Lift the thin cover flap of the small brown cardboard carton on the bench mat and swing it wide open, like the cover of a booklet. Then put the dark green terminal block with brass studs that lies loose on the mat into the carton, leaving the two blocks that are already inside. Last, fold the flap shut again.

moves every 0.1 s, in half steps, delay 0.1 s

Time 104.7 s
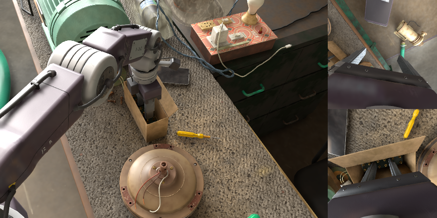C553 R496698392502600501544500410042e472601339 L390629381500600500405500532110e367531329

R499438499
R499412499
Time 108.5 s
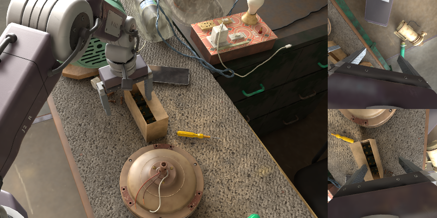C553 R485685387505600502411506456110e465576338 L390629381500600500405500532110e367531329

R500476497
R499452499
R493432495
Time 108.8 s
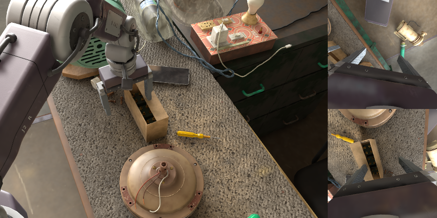C553 R485683387505600502411505456110e465575338 L390629381500600500405500532110e367531329

R483422491
R474420483
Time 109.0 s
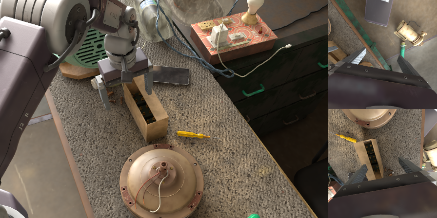C553 R484676387505600502410505456110e464570336 L391629381500600500405500532110e367531329

R467424482
R468438483
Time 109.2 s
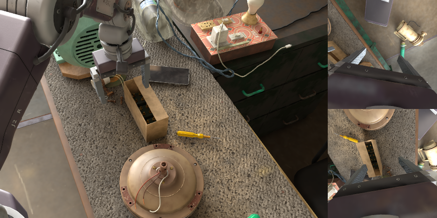C553 R482668385505600503411506456110e462563334 L390629381500600500405500532110e367531329

R475456488
R488476492
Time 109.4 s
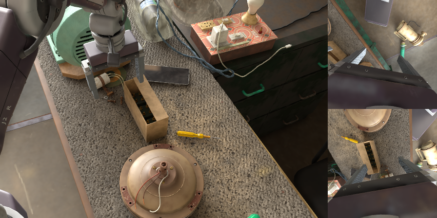C553 R478661383505600503411506456110e460557331 L390629381500600500405500532110e367531329

hold
hold
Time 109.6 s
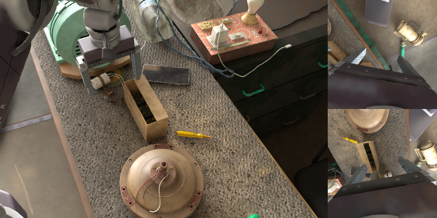C553 R477658383505600502410506456110e459555330 L390629381500600500405500532110e367531329

hold
hold
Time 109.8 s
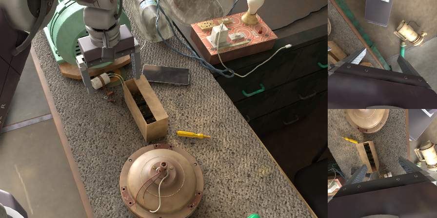C553 R477658383505600502410505456110e459555330 L390629381500600500405500532110e367531329

hold
hold
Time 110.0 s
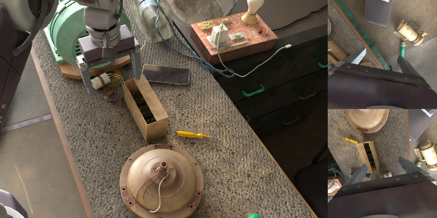C553 R477658383505600502410505456110e459555330 L390629381500600500405500532110e367531329

hold
hold
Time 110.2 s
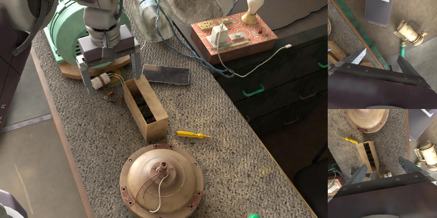C553 R477658383505600502410505456110e459555330 L390629381500600500405500532110e367531329

hold
hold
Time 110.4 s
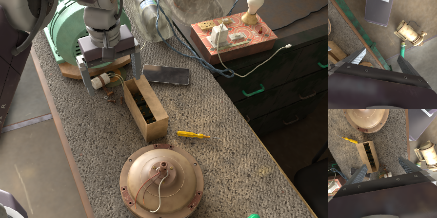C553 R477658383505600502410505456110e459555330 L390629381500600500405500532110e367531329

hold
hold
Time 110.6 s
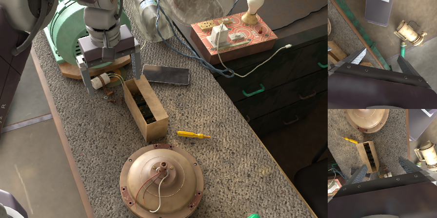C553 R477658383505600502410505456110e459555330 L390629381500600500405500532110e367531329

done
